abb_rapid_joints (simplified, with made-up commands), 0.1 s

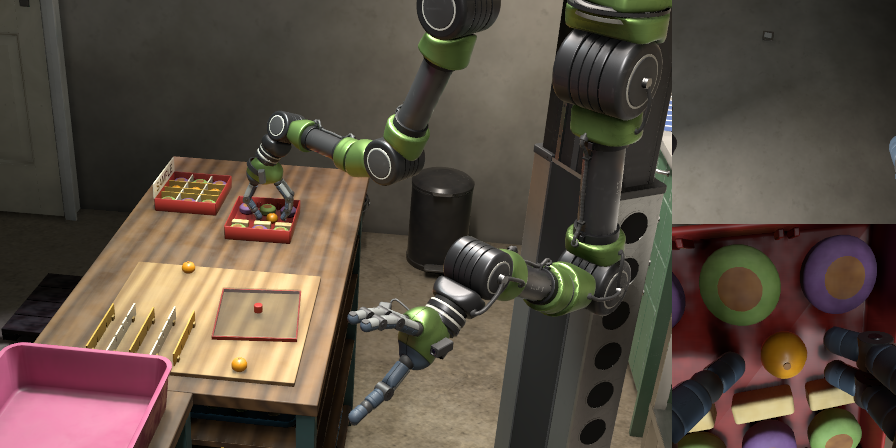R joints 68 15 76 22 -67 136, 295 -682 28, -12 7 -99, -87 47 14, 48, tips 0 -33 145, 12 32 146, -12 32 147. L joints 20 -15 134 0 -69 0, 531 383 334, 94 34 0, 1 0 -100, 126, tips 0 75 145, 12 -74 147, -12 -74 147. Torso joints 679. Base. Camera 946 1251 1023, -35 -82 -45, -92 38 3
T_ROB_R: MoveAbsJ [67.9,15.0,76.3,21.7,-67.1,136.1], v10, fine, tool0;
T_ROB_R: g_MoveTo 47.6;
T_ROB_R: Set_thumb [0.0,-32.7,145.4];
T_ROB_R: Set_index [11.5,31.9,146.2];
T_ROB_R: Set_middle [-11.5,32.1,147.0];
T_ROB_L: MoveAbsJ [19.9,-15.3,134.5,0.0,-68.9,0.2], v10, fine, tool0;
T_ROB_L: g_MoveTo 126.1;
T_ROB_L: Set_thumb [0.0,75.2,145.4];
T_ROB_L: Set_index [11.5,-74.0,146.6];
T_ROB_L: Set_middle [-11.5,-74.0,146.6];
Set_torso [679.3];
Set_base [0.0,0.0,0.0];

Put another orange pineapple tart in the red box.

T_ROB_R: MoveAbsJ [64.3,21.4,69.0,11.9,-74.0,142.2], v400, fine, tool0;
T_ROB_R: g_MoveTo 47.7;
T_ROB_R: Set_thumb [0.0,-32.1,145.4];
T_ROB_R: Set_index [11.5,32.2,146.2];
T_ROB_R: Set_middle [-11.5,32.2,146.9];
T_ROB_L: Set_index [11.5,-74.1,146.5];
T_ROB_L: Set_middle [-11.5,-74.1,146.5];
Set_base [0.0,-0.1,0.0];
